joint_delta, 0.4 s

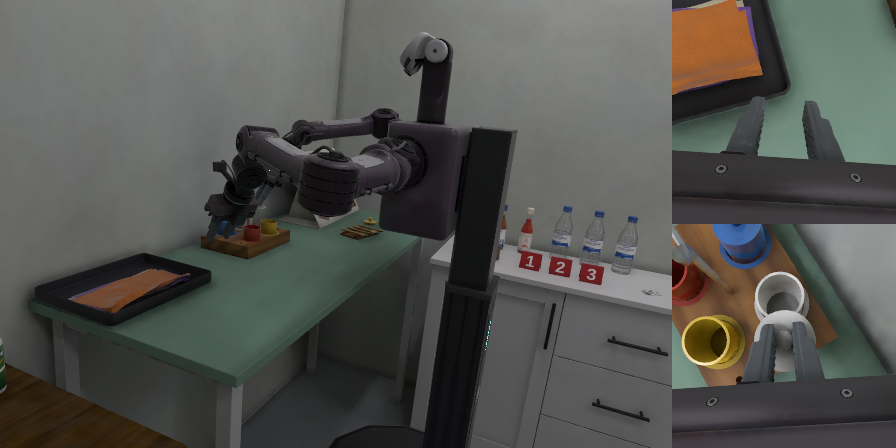R joints 105 39 -113 80 -46 25 -102, 641 -129 126, 24 49 -84, 89 -45 -1, 14. L joints 117 93 -110 129 -65 -6 -75, 459 315 141, 51 -18 -84, -34 -94 0, 33. Torso joints 713. Base. Camera -263 1259 489, 39 -89 -25, -90 -42 8

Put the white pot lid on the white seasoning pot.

R486447504454507510497486 B500500500
